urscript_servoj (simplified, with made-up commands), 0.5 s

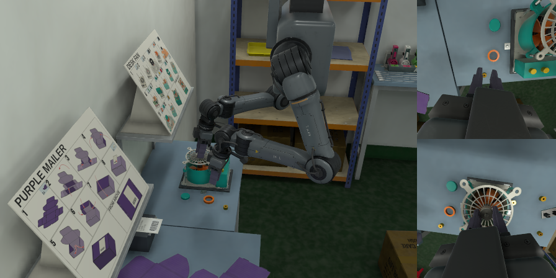R joints -1 6 -38 105 -7 -89 27, 374 -15 134, 20 7 -98, 32 -95 0, 28. L joints -28 14 -20 126 4 -83 6, 287 164 135, 21 -5 -98, -25 -97 -1, 20. Torso joints 601. Base. Camera 101 1527 1134, 13 -85 -51, -99 -15 0
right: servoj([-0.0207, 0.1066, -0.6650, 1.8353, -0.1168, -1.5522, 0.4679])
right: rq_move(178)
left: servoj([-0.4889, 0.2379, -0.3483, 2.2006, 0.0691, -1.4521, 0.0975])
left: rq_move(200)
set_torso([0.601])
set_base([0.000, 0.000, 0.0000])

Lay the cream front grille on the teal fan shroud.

right: servoj([-0.0226, 0.1107, -0.6687, 1.8126, -0.1148, -1.5238, 0.4698])
right: rq_move(196)
left: servoj([-0.4888, 0.2370, -0.3478, 2.2005, 0.0690, -1.4526, 0.0971])
set_base([0.000, 0.000, -0.0001])
